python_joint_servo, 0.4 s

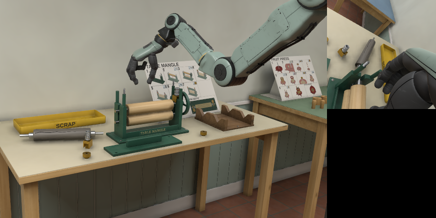R joints 46 42 78 28 -93 -54, 630 -425 249, 3 -12 -99, 97 23 1, 35, tips 19 29 148, 31 83 150, 8 83 150, -14 48 80. Torso joints 662. Base. Camera 368 1101 558, 11 -96 -27, -99 -12 5
arm.servo_j([0.806, 0.738, 1.356, 0.493, -1.625, -0.936])
arm.gripper.move(0.035)
arm.move_thumb(0.019, 0.029, 0.148)
arm.move_index(0.031, 0.083, 0.150)
arm.move_middle(0.008, 0.083, 0.150)
arm.move_ring(-0.014, 0.048, 0.080)
torso.move(0.662)
base.move(0.000, 0.000, 0.000)

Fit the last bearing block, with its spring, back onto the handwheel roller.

arm.servo_j([0.625, 0.736, 1.382, 0.330, -1.546, -0.689])
arm.move_thumb(0.019, 0.028, 0.148)
arm.move_ring(-0.014, 0.048, 0.079)
